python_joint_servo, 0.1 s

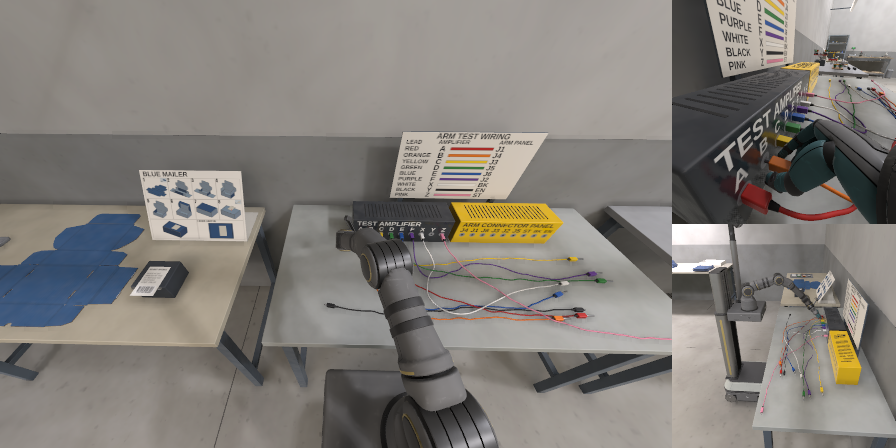R joints -15 67 2 68 101 -50 -1, 675 37 55, 68 0 -73, 1 -100 0, 11, tips 12 22 105, 13 56 105, 5 36 62. Torso joints 585. Base. Camera 22 161 761, 71 2 -70, 3 -100 0
arm.servo_j([-0.267, 1.166, 0.036, 1.188, 1.757, -0.865, -0.016])
arm.gripper.move(0.011)
arm.move_thumb(0.012, 0.022, 0.105)
arm.move_index(0.013, 0.056, 0.105)
arm.move_middle(0.005, 0.036, 0.062)
torso.move(0.585)
base.move(0.000, 0.000, 0.000)

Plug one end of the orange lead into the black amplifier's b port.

arm.servo_j([-0.304, 1.137, -0.020, 1.266, 1.726, -0.831, 0.090])
arm.move_thumb(0.012, 0.023, 0.104)
arm.move_index(0.013, 0.057, 0.105)
arm.move_middle(0.005, 0.036, 0.061)
